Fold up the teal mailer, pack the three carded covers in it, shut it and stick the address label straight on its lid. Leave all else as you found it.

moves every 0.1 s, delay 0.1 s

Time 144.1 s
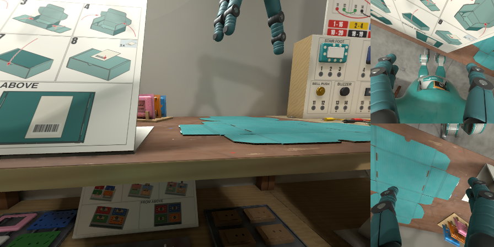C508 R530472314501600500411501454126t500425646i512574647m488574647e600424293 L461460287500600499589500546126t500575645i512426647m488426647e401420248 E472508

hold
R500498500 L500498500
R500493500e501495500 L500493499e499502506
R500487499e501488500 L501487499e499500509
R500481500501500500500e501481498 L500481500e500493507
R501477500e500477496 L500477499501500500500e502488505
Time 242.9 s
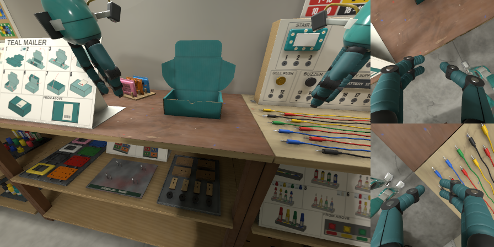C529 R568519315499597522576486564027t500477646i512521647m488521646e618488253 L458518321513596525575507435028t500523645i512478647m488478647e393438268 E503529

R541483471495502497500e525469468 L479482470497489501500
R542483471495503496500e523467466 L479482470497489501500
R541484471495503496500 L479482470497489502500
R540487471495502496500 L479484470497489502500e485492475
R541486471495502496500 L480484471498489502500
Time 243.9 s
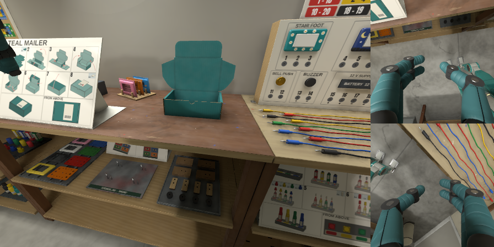C529 R604507289511599509579486560027t500477646i512521647m488521646e636462221 L439504295501598521592507462028t500523645i512478647m488478647e376431244 E503529

hold
R500500499
hold
L500500500
hold
L500499500
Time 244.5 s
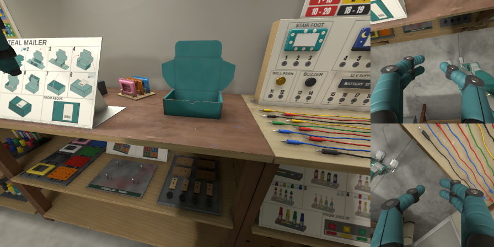C529 R604507290511599509579486560027t500477646i512521647m488521646e636462221 L439504295501598521592507462028t500523645i512478647m488478647e377431245 E503529

hold
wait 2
B501501501
B504504504
B508508508
B513512512
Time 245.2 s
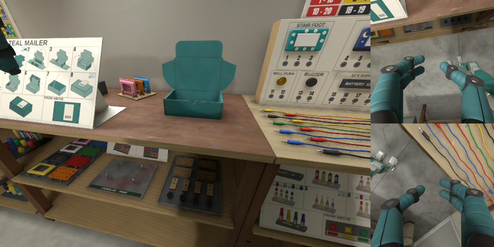C529 R604507290511599509579486560027t500477646i512521647m488521646e635462221 L439503295501598521592507462028t500523645i512478647m488478647e376431245 E503529

B517516516
L499501501 B521520520
B524524524
B527527527
B530530530
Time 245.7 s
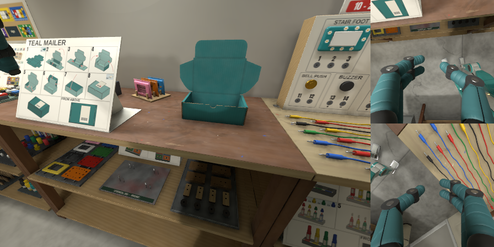C529 R604507290511599509579486560027t500477646i512521647m488521646e635462221 L439503295501598521592507462028t500523645i512478647m488478647e376431245 E503529

B533533532
B536536535
B537537537
B538539538
B539539538
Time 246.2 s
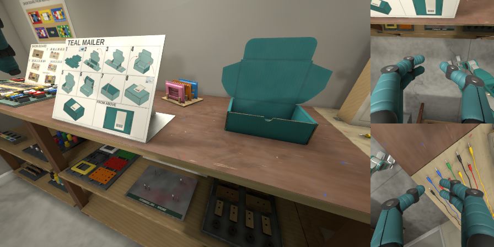C529 R604507290511599509579486560027t500477646i512521647m488521646e635462221 L439504295501598521592507462028t500523645i512478647m488478647e376431244 E503529

B539539539
B539540540
B538539538
B538538537
B537537537
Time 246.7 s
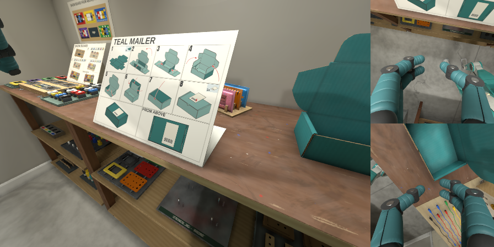C529 R604507290511599508579486560027t500477646i512521647m488521646e636462221 L439504295501598521592507462028t500523645i512478647m488478647e377431244 E503529

B535535535
B533533532
B530529529
B526526526
B523523523
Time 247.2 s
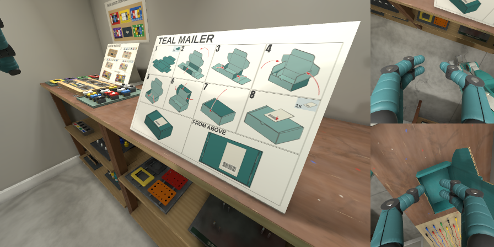C529 R604507290511599508579486560027t500477646i512521647m488521646e636462221 L439504295501598521592507462028t500523645i512478647m488478647e377431244 E503529

B520520520
B516516516
B512511512
B508507507
hold
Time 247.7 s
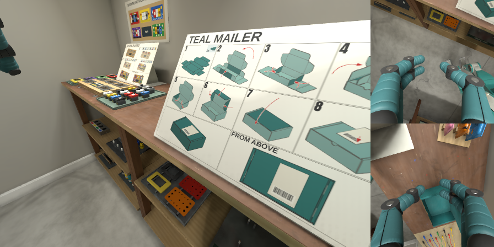C529 R604507290511599508579486560027t500477646i512521647m488521646e636462221 L439504295501598521592507462028t500523645i512478647m488478647e377431244 E503529

hold
hold
hold
hold
hold
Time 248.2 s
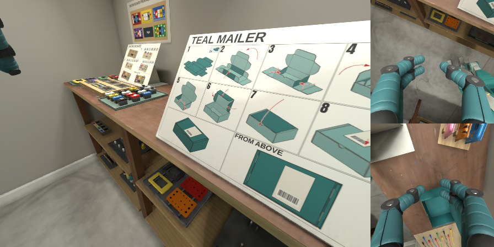C529 R604507290511599509579486560027t500477646i512521647m488521646e635462221 L439503295501598521592507462028t500523645i512478647m488478647e376431245 E503529

hold
hold
E494500
E472499
E440498
E407497
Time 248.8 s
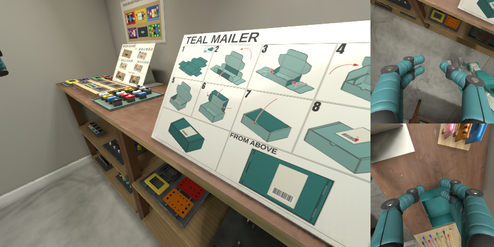C529 R600507296510599509575486565027t500477646i512521647m488521646e636462229 L435504291500598521594507468028t500523645i512478647m488478647e376431237 E499529

E382496
E372496
E377496
E399496
E432497
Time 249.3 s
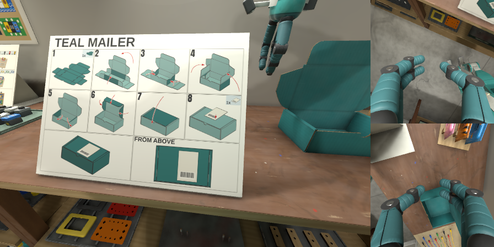C527 R542508341503599514524486596027t500477646i512521647m488521646e609462307 L410504243488598517596507528028t500523645i512478647m488478647e392431164 E464527

hold
hold
hold
hold
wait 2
R484503510498502500500
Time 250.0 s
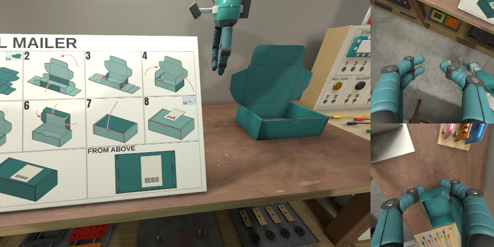C527 R521508347501599514507486599027t500477646i512521647m488521646e593463326 L408504227485598514589507544028t500523645i512478647m488478647e405431147 E454527

R468505520497505501500
R461509524496506501500e456520518
R461510524496506501500e458510514
R462512524497506501500
R462515524497506501500
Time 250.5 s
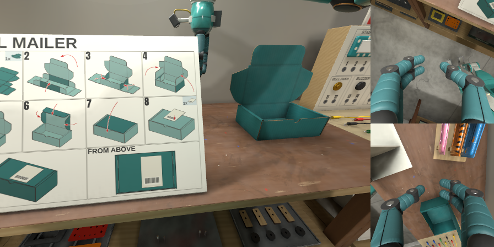C527 R506511356500600508515492599027t500477646i512521647m488521646e576471333 L408504227485598514589507545028t500523645i512478647m488478647e405431146 E454527

R462516524497505501500
R462519524497505500500
R462522524497506500500
R465523522498506501500
R478520514
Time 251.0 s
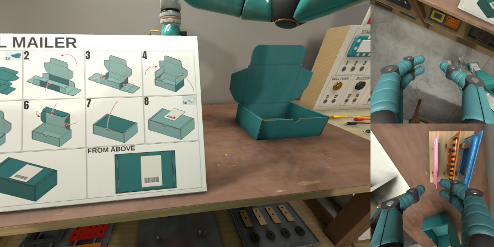C527 R485520369501600501525499597027t500477646i512521647m488521646e550477335 L408504227485598514589507545028t500523645i512478647m488478647e405431147 E454527

R493515505
R500509501
hold
R500501500500500500500
hold
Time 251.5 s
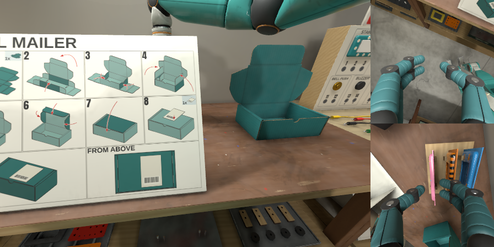C527 R479526372500600500528500596027t500477646i512521647m488521646e543480334 L408504227485598514589507544028t500523645i512478647m488478647e404431147 E454527

hold
R502513501t500505500i500496500m500497500
R503526502500501500500i500495500m500496500
R502528502t500506500i500495500m500496500
R501519501t500506500i500495500m500496500
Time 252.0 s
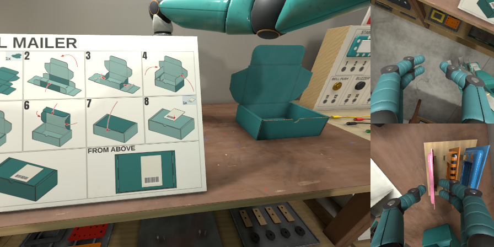C527 R479532373500600500528500596021t500481646i512519647m488519646e543482334 L408504227485598514589507545028t500523645i512478647m488478647e404431147 E454527

R501509500t500505500i500495500m500496500
Rt500506500i500495500m500496500
R500500500t500505500i500495500m500496500
Rt500506500i500495500m500496500
Rt500500499i500500499m500496500
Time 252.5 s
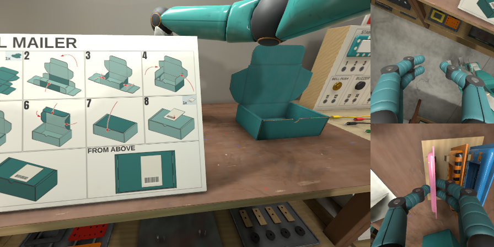C527 R480537373500600500529500596008t500488646i512513647m488514646e544485334 L408504227485598514589507545028t500523645i512478647m488478647e405431147 E454527

R500499500t500507497i500495498m500497499
R500490501t500517491i500486494m500489495
R499477500t500527485i500479490m500482491
R499464498t500528483i500477489m500480490e499480502
R502459495t500527484m500480490
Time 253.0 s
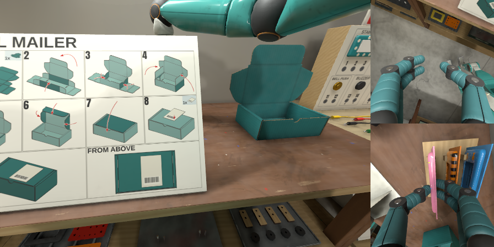C527 R480530373500600500529500596004t500491645i512512647m488512646e544483334 L408504227485598514589507545028t500523645i512478647m488478647e405431146 E454527

R516468487501498500500t500526484
R533484479503495500500
R542490475504494499500
R543489473503494499500
R541489473503495500500
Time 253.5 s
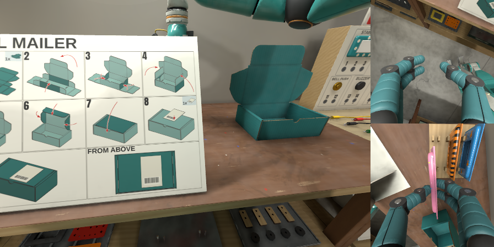C527 R494518364500600505522495597003t500491645i512512647m488512646e560477335 L408504227485598514589507544028t500523645i512478647m488478647e404431146 E454527

R541490473503495500500e552482490
R542490473503494499500
R543490475503494499500
R544494486503494500500
R544499498504493500500
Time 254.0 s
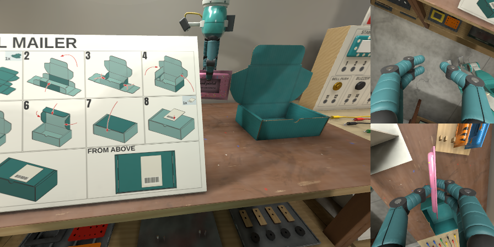C527 R517513350500599512512488599003t500491645i512512647m488512646e587467329 L408504227485598515589507544028t500523645i512478647m488478647e405431146 E454527

R545501504504493499500
R545501505504493499500
R546501505505493500500
R546500504505493500500e511440454
R546500504505493499500
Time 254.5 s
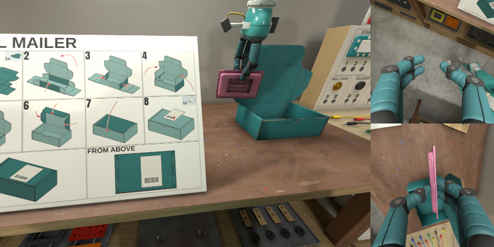C527 R542514352499598520499480598003t500491645i512512647m488512646e605439309 L408504227485598514589507544028t500523645i512478647m488478647e405431146 E454527

R547501506505493499500
R547502505504493499500
R546504505506494500500
R543517507511496500500
R539531509515498500500
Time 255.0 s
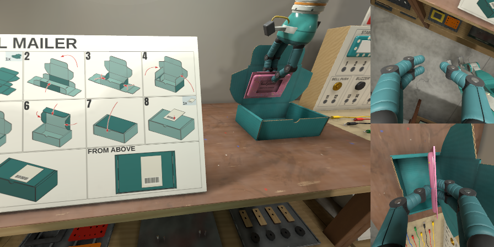C527 R566517355496595530488470595003t500491645i512512647m488512646e608422290 L408504227485598514589507544028t500523645i512478647m488478647e405431147 E454527

R525535507514500501500e498502505
R512533504511500502500t500525485m500479489e506514511
R505531504509500501500
R503529504508500501500
R501526503507500501500
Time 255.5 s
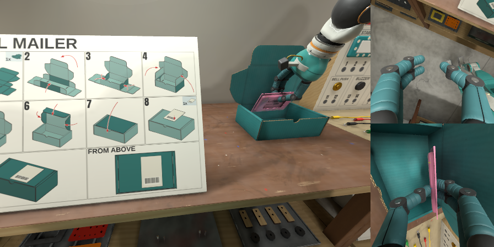C527 R575534359493587549488451586003t500491645i512512647m488512646e610425292 L408504227485598515589507545028t500523645i512478647m488478647e405431146 E454527

R500520502507500500500
R500515500506500500500
R500511499501500500500
R500508500497500499500
R499507501495500499500
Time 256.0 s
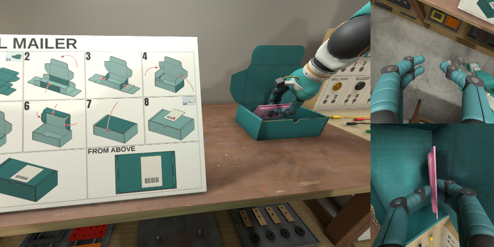C527 R575543359493583555489445582003t500491645i512512647m488512646e614435297 L408504227485598514589507545028t500523645i512478647m488478647e405431147 E454527

R499507501494500500500
hold
hold
hold
R501508498492500498500t500515493i500488495m500489496
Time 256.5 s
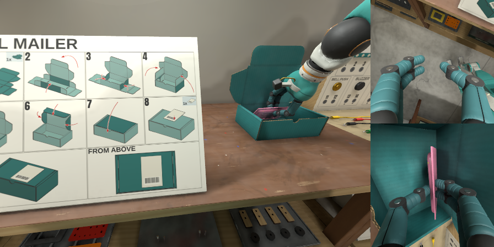C527 R575545359493586550489449585003t500490645i512511646m488511645e613435299 L408505227485598514589507545028t500523645i512478647m488478647e405431147 E454527

R501513496485500497500t500502500i500499500m500499500
R501512497482500498500t500500499i500502501m500502501
R500510499482500498500t500500498i500504501m500504501
R500508499482500498500t500500498i500504500m500504500
R499507497481500498500t500497498i500506500m500507500
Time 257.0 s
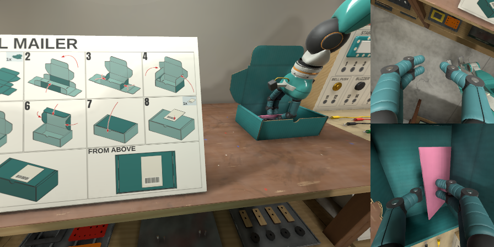C527 R576549357497596527487473595016t500482647i512515646m488514646e610436303 L408505227485598514589507545028t500523645i512478647m488478647e405431147 E454527

R499506495479500498500t500496498i500508500m500510501
R499506495479500498500t500497497i500507500m500510501
R499503495482500498500i500505501m500507501
R499501495485500498500t500500499i500504501m500503501
R500484495t500503500i500498500m500497500
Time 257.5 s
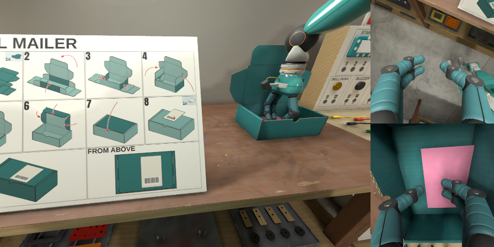C527 R576551354501600494486507599032t500476644i512525647m488526646e608444309 L408504227485598514589507545028t500523645i512478647m488478647e405431146 E454527

R499464496500500500500t500498501i500499500m500499500
R493451497506500501500t500503500i500496499m500496499
R483450496509500502500t500512496i500489497m500490497
R467459496507502501500t500501500i500499500m500499500
R452472495503506501500i500501501m500501501
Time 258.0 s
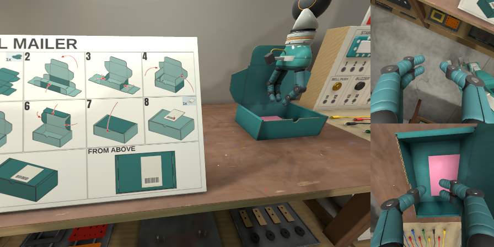C527 R571530352500600499487501599019t500483643i512518645m488519645e610435302 L408504227485598515589507545028t500523645i512478647m488478647e405431147 E454527

R443479495500508500500
R441479494499508500500
R442483499499508501500t500499501
R440487506499508501500
R440491511499507500500e467546543
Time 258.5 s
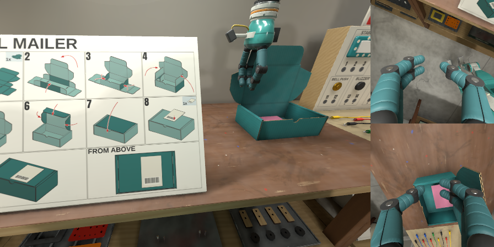C527 R541519351500600500501500600027t500477645i512521647m488522646e606444311 L408504227485598514589507545028t500523645i512478647m488478647e405431147 E454527

R440492512499507500500e457540538
R445495515500507500500e453533532
R455497520501506500500
R460506522499505500500
R461503524500505501500
